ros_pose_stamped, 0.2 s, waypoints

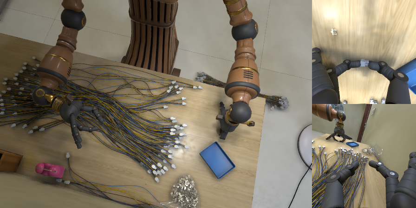R 639 -16 151, 19 98 -10, 91 -14 39, 24, tips 0 -22 145, 23 102 129, 0 19 147, -23 102 129. L 480 478 -1, -2 0 -100, 100 1 -2, 15, tips 0 19 127, 23 -100 132, 0 -14 129, -23 -99 132. Camera 790 251 1056, -30 -7 -95, -26 97 1
right_pose: {position: {x: 0.6389, y: -0.0165, z: 0.1508}, orientation: {x: -0.467, y: -0.575, z: -0.594, w: 0.313}}
right_gripper: {position: 0.0235}
right_thumb: {thumb_x: 0.0000, thumb_y: -0.0218, thumb_z: 0.1450}
right_index: {index_x: 0.0230, index_y: 0.1023, index_z: 0.1290}
right_middle: {middle_x: 0.0000, middle_y: 0.0194, middle_z: 0.1466}
right_ring: {ring_x: -0.0230, ring_y: 0.1023, ring_z: 0.1290}
left_pose: {position: {x: 0.4803, y: 0.4778, z: -0.0010}, orientation: {x: -0.704, y: -0.710, z: 0.007, w: 0.005}}
left_gripper: {position: 0.0150}
left_thumb: {thumb_x: 0.0000, thumb_y: 0.0185, thumb_z: 0.1275}
left_index: {index_x: 0.0230, index_y: -0.0995, index_z: 0.1317}
left_middle: {middle_x: 0.0000, middle_y: -0.0142, middle_z: 0.1293}
left_ring: {ring_x: -0.0230, ring_y: -0.0995, ring_z: 0.1321}

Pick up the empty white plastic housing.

right_pose: {position: {x: 0.6386, y: -0.0155, z: 0.1507}, orientation: {x: -0.466, y: -0.576, z: -0.594, w: 0.314}}
right_gripper: {position: 0.0236}
right_thumb: {thumb_x: 0.0000, thumb_y: -0.0217, thumb_z: 0.1450}
right_index: {index_x: 0.0230, index_y: 0.1022, index_z: 0.1293}
right_middle: {middle_x: 0.0000, middle_y: 0.0195, middle_z: 0.1462}
right_ring: {ring_x: -0.0230, ring_y: 0.1022, ring_z: 0.1293}
left_pose: {position: {x: 0.4787, y: 0.4788, z: -0.0036}, orientation: {x: -0.703, y: -0.711, z: 0.008, w: 0.005}}
left_gripper: {position: 0.0000}
left_thumb: {thumb_x: 0.0000, thumb_y: 0.0157, thumb_z: 0.1267}
left_index: {index_x: 0.0230, index_y: -0.0935, index_z: 0.1367}
left_middle: {middle_x: 0.0000, middle_y: -0.0097, middle_z: 0.1274}
left_ring: {ring_x: -0.0230, ring_y: -0.0915, ring_z: 0.1381}
